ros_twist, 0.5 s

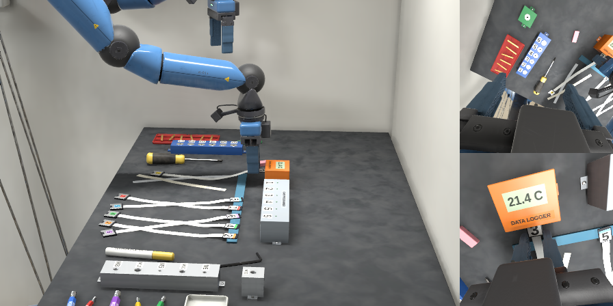R 614 -315 45, 5 -4 -100, -41 -91 2, 23. L 609 -62 304, 0 0 -100, 0 -100 0, 94. Camera 9 -2003 716, 29 90 -33, 95 -31 0

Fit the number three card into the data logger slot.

right_twist: {linear: {x: 0.020, y: -0.009, z: -0.001}, angular: {x: 0.00, y: 0.00, z: 0.00}}
right_gripper: {position: 0.000}
left_twist: {linear: {x: -0.002, y: 0.001, z: 0.000}, angular: {x: 0.00, y: 0.00, z: 0.00}}
left_gripper: {position: 0.094}
